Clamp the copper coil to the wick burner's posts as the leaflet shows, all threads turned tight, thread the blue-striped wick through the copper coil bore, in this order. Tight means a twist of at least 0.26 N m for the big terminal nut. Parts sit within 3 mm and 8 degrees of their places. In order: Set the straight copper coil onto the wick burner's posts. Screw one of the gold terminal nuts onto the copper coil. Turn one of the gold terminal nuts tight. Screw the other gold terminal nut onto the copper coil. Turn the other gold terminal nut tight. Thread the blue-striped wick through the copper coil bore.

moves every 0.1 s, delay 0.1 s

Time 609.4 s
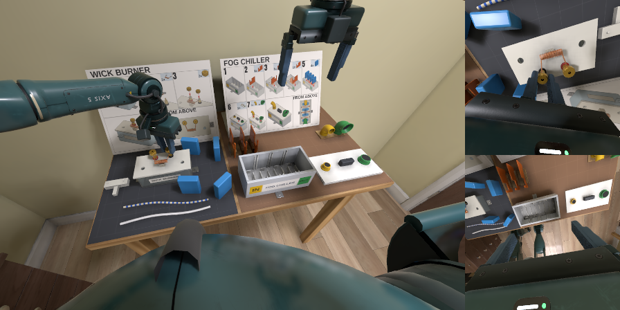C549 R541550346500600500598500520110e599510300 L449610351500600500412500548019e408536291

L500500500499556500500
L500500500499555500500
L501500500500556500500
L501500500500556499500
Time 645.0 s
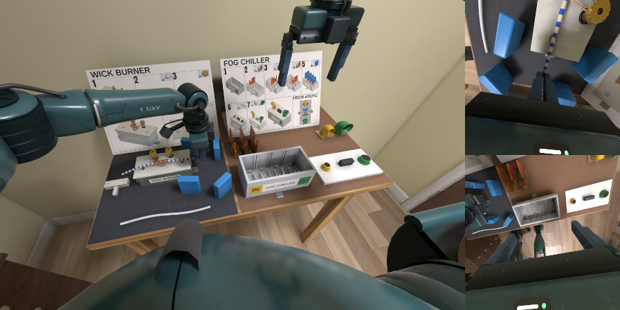C549 R541550346500600500598500520110e599510300 L476615347500600500480500598004e424541297

L500500500
hold
hold
hold
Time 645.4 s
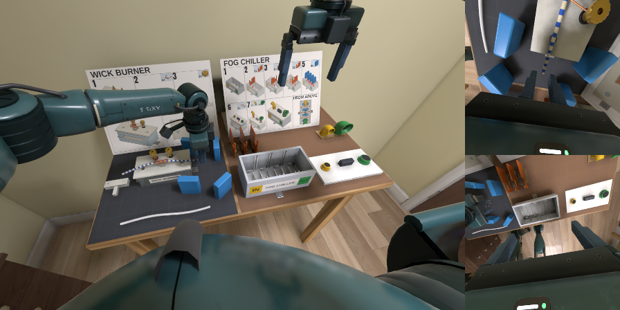C549 R541550346500600500598500520110e599510300 L476615347500600500480500598024e424541297

hold
L500496500
L500490500
L500480499
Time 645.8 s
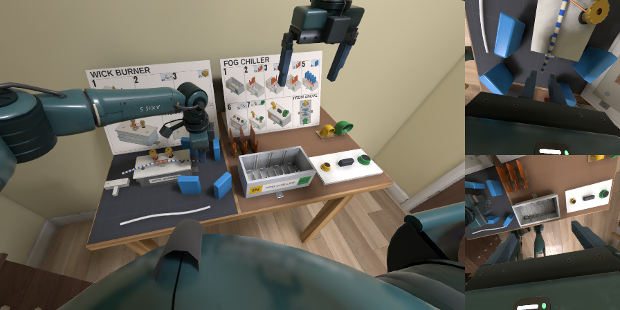C549 R541550346500600500598500520110e600510300 L476614347500600500480500598024e423540297

L501471497
L502462491
L504457484
L505460478
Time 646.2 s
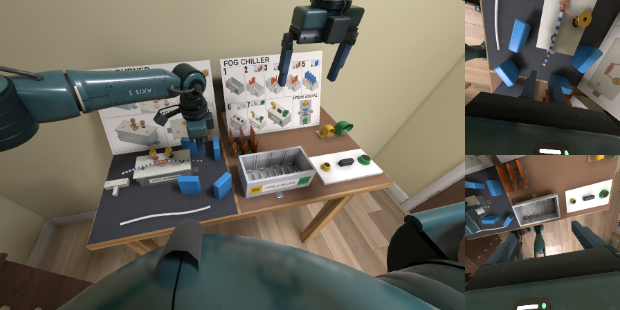C549 R541550346500600500598500520110e600510300 L477601344500600501480500598024e421535296

L505467476
L504478481
L503486487
L502494493
